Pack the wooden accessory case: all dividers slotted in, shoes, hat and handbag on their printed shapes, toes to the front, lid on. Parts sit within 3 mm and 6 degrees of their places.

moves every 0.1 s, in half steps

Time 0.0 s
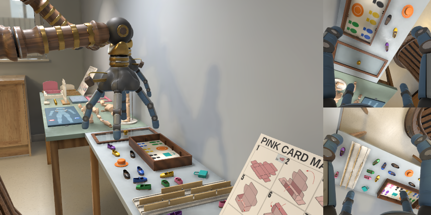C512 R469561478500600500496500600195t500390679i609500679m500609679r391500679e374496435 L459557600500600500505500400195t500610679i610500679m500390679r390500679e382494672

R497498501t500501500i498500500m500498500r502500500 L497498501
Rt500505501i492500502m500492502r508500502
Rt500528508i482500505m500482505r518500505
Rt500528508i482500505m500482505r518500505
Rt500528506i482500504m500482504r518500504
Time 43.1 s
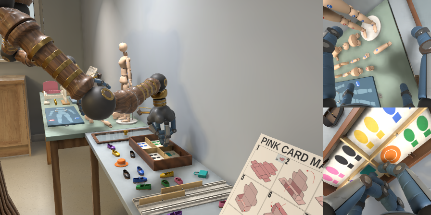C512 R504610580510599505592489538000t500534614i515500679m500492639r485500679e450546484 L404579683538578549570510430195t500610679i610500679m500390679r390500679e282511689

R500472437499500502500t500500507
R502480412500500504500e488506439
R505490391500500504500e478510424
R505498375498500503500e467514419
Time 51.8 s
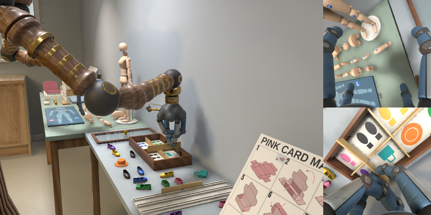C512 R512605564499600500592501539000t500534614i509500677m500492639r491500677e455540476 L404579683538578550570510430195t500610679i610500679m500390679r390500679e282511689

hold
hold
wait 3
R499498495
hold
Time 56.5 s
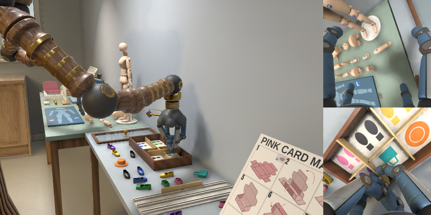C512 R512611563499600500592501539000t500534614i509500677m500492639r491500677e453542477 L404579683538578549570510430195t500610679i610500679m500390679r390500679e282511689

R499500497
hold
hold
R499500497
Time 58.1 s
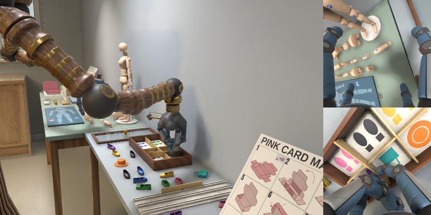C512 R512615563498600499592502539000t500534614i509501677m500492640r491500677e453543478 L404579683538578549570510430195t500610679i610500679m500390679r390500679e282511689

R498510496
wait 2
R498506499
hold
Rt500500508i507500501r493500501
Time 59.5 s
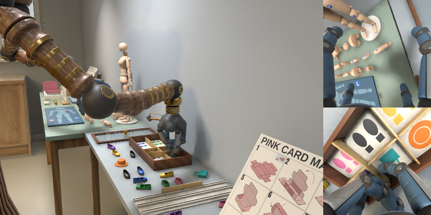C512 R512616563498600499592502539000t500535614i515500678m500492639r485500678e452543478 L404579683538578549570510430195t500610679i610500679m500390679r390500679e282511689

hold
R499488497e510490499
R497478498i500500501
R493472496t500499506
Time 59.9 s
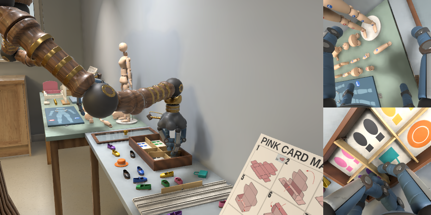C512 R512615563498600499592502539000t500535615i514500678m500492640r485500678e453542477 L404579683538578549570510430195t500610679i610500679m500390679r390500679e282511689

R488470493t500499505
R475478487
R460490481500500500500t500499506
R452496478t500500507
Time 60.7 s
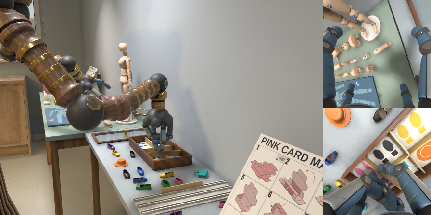C512 R497609557500600501592500539000t500535614i515500679m500492639r485500678e443550467 L404579683538578549570510430195t500610679i610500679m500390679r390500679e282511689

R480512490t500499506
R491512495t500499505
R498510496
R499506497t500499506
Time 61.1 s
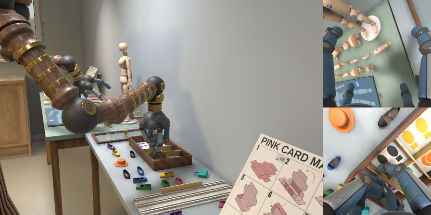C512 R494612555499600500592500539000t500534614i515500679m500492639r485500678e441552466 L404579683538578549570510430195t500610679i610500679m500390679r390500679e282511689

Rt500500507
hold
hold
Ri489500494r510500496
hold
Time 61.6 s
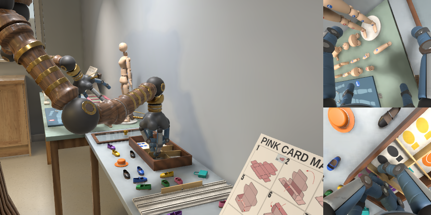C512 R494612555499600500592501539000t500535615i512500678m500492639r487500678e441552466 L404579683538578549570510430195t500610679i610500679m500390679r390500679e282511689

Rt500499506i491500496r510500496
Rt500499505i489499495r511500495
Rr511499495
Rt500499506i487499493r512499494
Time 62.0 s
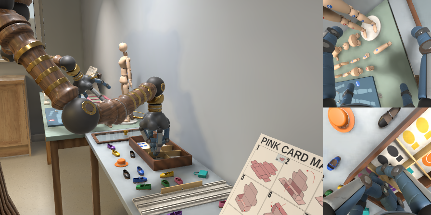C512 R494612555499600500592501539000t500535614i509500677m500492639r490500678e441552466 L404579683538578549570510430195t500610679i610500679m500390679r390500679e282511689

Rt500500507i485499491r514499492
Ri485499490r516499490
hold
hold
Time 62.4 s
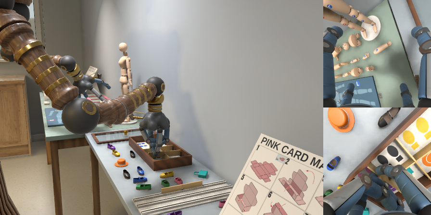C512 R494612555499600500592501539000t500535614i509500677m500492639r490499678e441552466 L404579683538578549570510430195t500610679i610500679m500390679r390500679e282511689

R498504496500500496500
R498508496502500492500
R495510497503500490500
R495510497505500491500
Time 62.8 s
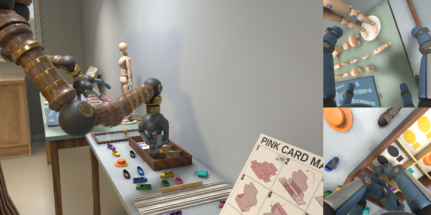C512 R494614555503600501592497539000t500535615i509499677m500492640r491499678e438554465 L404579683538578549570510430195t500610679i610500679m500390679r390500679e282511689

R498506496503500495500
R499502497
R498504499
R498506499
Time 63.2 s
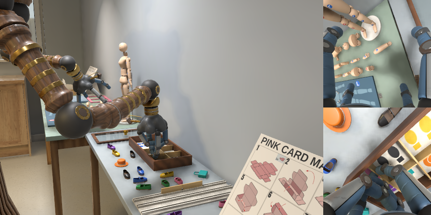C512 R493615555506600502592493538000t500535614i509499677m500492639r491499678e436555464 L404579683538578549570510430195t500610679i610500679m500390679r390500679e282511689

hold
R498500496
hold
hold
Rt500499505i507500501r493500501
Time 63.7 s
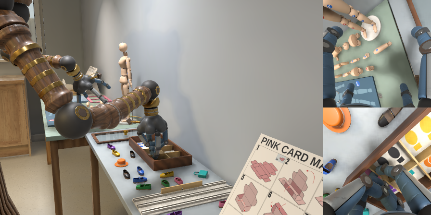C512 R493616555507600503592493538000t500535615i509499677m500492640r491499678e436555464 L404579683538578549570510430195t500610679i610500679m500390679r390500679e282511689

Rt500499506
Ri507500501r493500501
Rt500500507i506500500r494500500
Ri501500500r499500500
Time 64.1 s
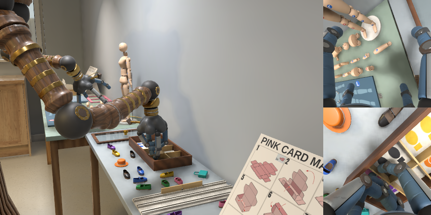C512 R493616555506600502592493538000t500535614i515499678m500492639r484499678e436555464 L404579683538578549570510430195t500610679i610500679m500390679r390500679e282511689

Ri499500501r501500501
Rr502501501
Rt500499505
hold
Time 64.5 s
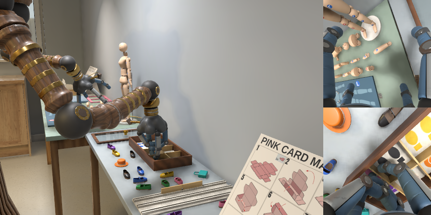C512 R493616555506600502592493538000t500535614i515499679m500492639r485500679e436555464 L404579683538578549570510430195t500610679i610500679m500390679r390500679e282511689

Ri499501500
Rt500499506
Rt500500507
hold
R499496497
R499492497
R499484497
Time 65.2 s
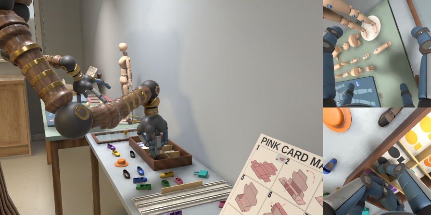C512 R493615555506600502592493538000t500535615i514500679m500492639r485500679e436555464 L404579683538578549570510430195t500610679i610500679m500390679r390500679e282511689

R499474495t500499506e513490494
R506466483t500499505
R516466463
R527474439499500502500t500499506
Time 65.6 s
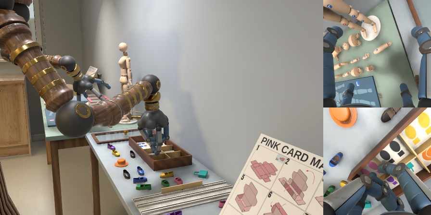C512 R495609551507600502592493538000t500535614i514500679m500492639r485500679e437553461 L404579683538578549570510430195t500610679i610500679m500390679r390500679e282511689

R541484417t500500507
R552494398500500504500e499480448
R559502386500500504500e502476443
R560504382498500503500e501476447
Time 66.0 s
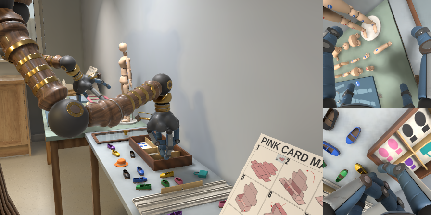C512 R506607530504600502592495539000t500535614i514500679m500492639r485500679e436549449 L404579683538578549570510430195t500610679i610500679m500390679r390500679e282511689

R560504382498500503500e501476452
R559502383498500503500t500499506e505474456
R557504385498500503500t500499505e508472460
R552502398e510474468
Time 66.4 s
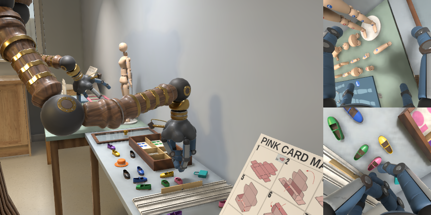C512 R519609504501600501592499539000t500535614i514500679m500492640r485500679e437544439 L404579683538578549570510430195t500610679i610500679m500390679r390500679e282511689

R543500414499500502500t500499506e510476476
R527502439t500500507
R518500462
R508498484498500499500
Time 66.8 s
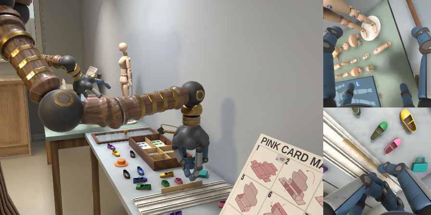C512 R526609490500600501592500539000t500535614i514500679m500492639r485500679e437540434 L404579683538578550570510430195t500610679i610500679m500390679r390500679e282511689

hold
hold
R498500499t500499506
Rt500499505
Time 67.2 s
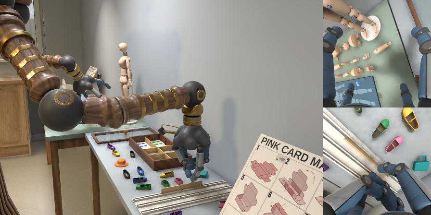C512 R526609490500600500592500539000t500535615i514500679m500492640r485500679e438540434 L404579683538578550570510430195t500610679i610500679m500390679r390500679e282511689

R498506499
R498512499t500499506
R497518501t500500507
R497522501500500500500
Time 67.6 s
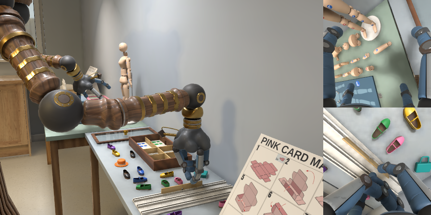C512 R526612490500600500592500539000t500535614i514500679m500492639r485500679e437541435 L404579683538578550570510430195t500610679i610500679m500390679r390500679e282511689

R498522499
R498518499
R498512499
R498506499t500499506
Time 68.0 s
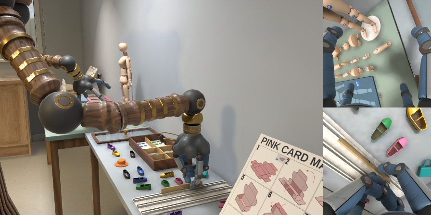C512 R526616490500600500592500539000t500535615i514500679m500492640r485500679e437542436 L404579683538578550570510430195t500610679i610500679m500390679r390500679e282511689

R498502499t500499505
hold
Rt500499506
Rt500500507
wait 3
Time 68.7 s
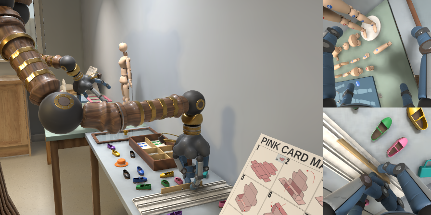C512 R526617490500600500592500539000t500535614i514500679m500492639r485500679e437543436 L404579683538578550570510430195t500610679i610500679m500390679r390500679e282511689

hold
R497500501t500499506
Rt500499505
hold
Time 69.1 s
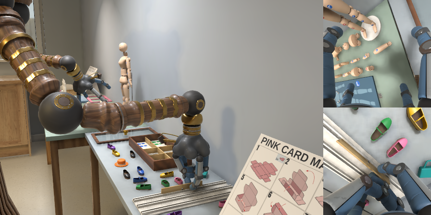C512 R526617490500600500592500539000t500535614i514500679m500492639r485500679e437543437 L404579683538578550570510430195t500610679i610500679m500390679r390500679e282511689

Rt500499506
Rt500500507i489500495r511500496
hold
Rr510500496
Ri489500494r513500493
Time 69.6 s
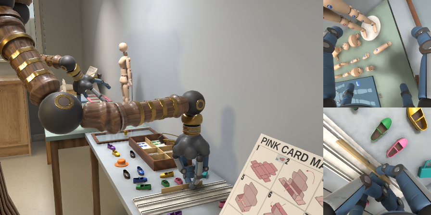C512 R526617490500600500592500539000t500535614i510500677m500492639r490500678e437543437 L404579683538578550570510430195t500610679i610500679m500390679r390500679e282511689

Ri488499494r515499491
Rt500499506r515499490
Rt500499505i487499493r515499490
Ri485500490
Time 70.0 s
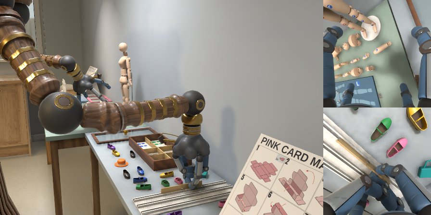C512 R526617490500600500592500539000t500535615i509499678m500492640r491499677e437543437 L404579683538578550570510430195t500610679i610500679m500390679r390500679e282511689

Rt500499506r515501490
hold
hold
R498494499
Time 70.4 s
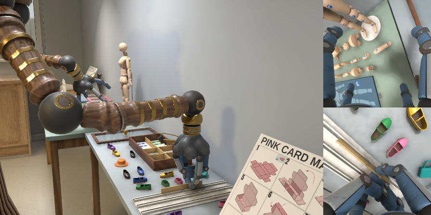C512 R526617490500600500592500539000t500534614i509500677m500492639r491500677e437543437 L404579683538578550570510430195t500610679i610500679m500390679r390500679e282511689

R498488499
R498476499
R498468499e510486492
R499470497
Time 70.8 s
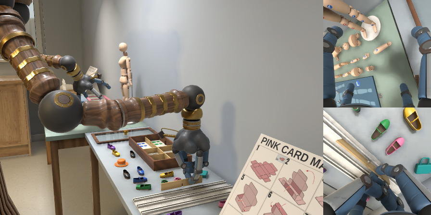C512 R526612490500600500592500539000t500534614i509500677m500492640r491500677e437541435 L404579683538578550570510430195t500610679i610500679m500390679r390500679e282511689

R499476497
R497486501
R498494499
hold
hold
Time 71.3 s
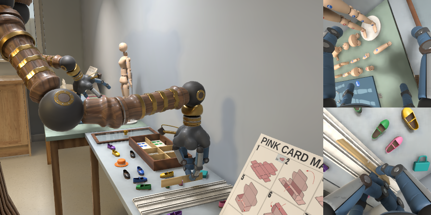C512 R526609490500600500592500539000t500534614i509500677m500492639r491500677e438540434 L404579683538578550570510430195t500610679i610500679m500390679r390500679e282511689

R498494503
R495490509
R490488524
R486488543
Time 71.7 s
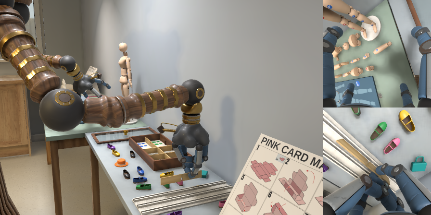C512 R525608492500600500592500539000t500534614i509500677m500492640r491500677e438540435 L404579683538578550570510430195t500610679i610500679m500390679r390500679e282511689

R480490568
R474492585e521504536
R470494596e524504542
R471494599e524506549
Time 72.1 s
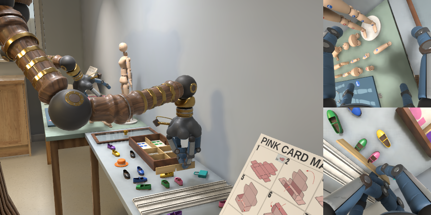C512 R521606508500600500592500539000t500534614i509500677m500492639r491500677e442542442 L404579683538578550571510430195t500610679i610500679m500390679r390500679e282511689

R470494601e525506555
R469494603e526504558
R469496603e524504561
R469496603e525502564
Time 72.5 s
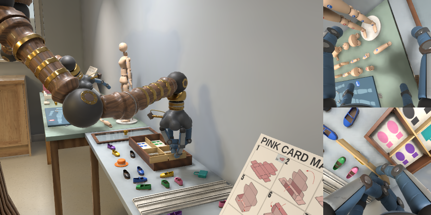C512 R514605533500600499592500539000t500534614i509500677m500492640r491500677e447543455 L404579683538578550571510430195t500610679i610500679m500390679r390500679e282511689

R469496603e524498566
R470494601502500501500e524496568
R470494601e523494570
R470496601e522494572
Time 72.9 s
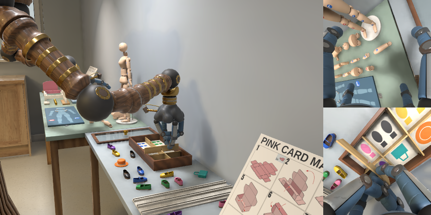C512 R508604557499600499592501539000t500534614i509500677m500492639r491500677e452542470 L404579683538578550571510430195t500610679i610500679m500390679r390500679e282511689

R470496601e519490572
R470494601e517488576
R471494599e515484579
R469496598e514484581
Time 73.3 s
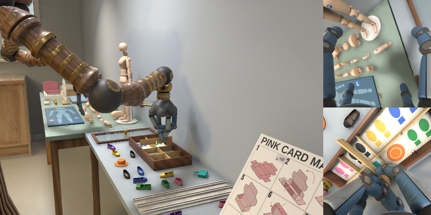C512 R502604580499600499592501539000t500534614i509500677m500492640r491500677e456539487 L404579683538578550571510430195t500610679i610500679m500390679r390500679e282511689

R469498594e511484579
R474498585e507484574
R481502566e501486561
R485508545e498490546
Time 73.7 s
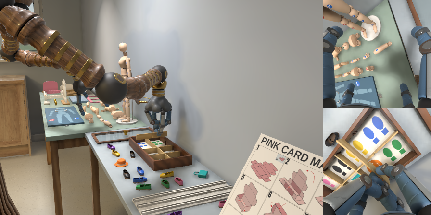C512 R496604599499600499592501539000t500534614i509500677m500492640r491500677e458536502 L404579683538578550571510430195t500610679i610500679m500390679r390500679e282511689

R491508523
R496506507
R498502499
hold
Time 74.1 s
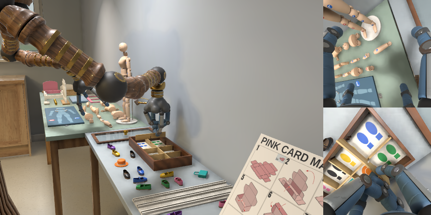C512 R495606603499600500592501539000t500534614i509500677m500492639r491500677e457536505 L404579683538578550570510430195t500610679i610500679m500390679r390500679e282511689

hold
hold
hold
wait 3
R499502495501500498500
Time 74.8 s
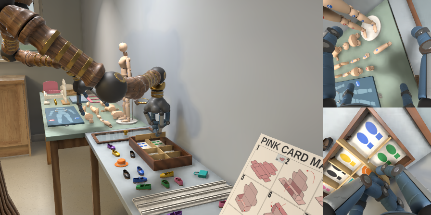C512 R495606603499600500592501539000t500534614i509500677m500492639r491500677e457536505 L404579683538578549570510430195t500610679i610500679m500390679r390500679e282511689

R499504495503500495500
R498504496
R497504498501500498500
R497504498
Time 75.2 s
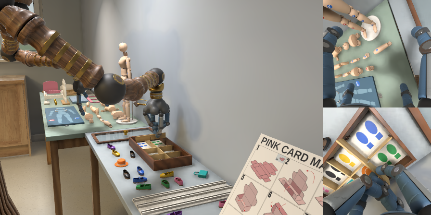C512 R495607602502600501592498539000t500534614i509500677m500492640r491500677e456537504 L404579683538578549570510430195t500610679i610500679m500390679r390500679e282511689

R497504498
R499506497
R499506497499500502500
R499506497498500503500
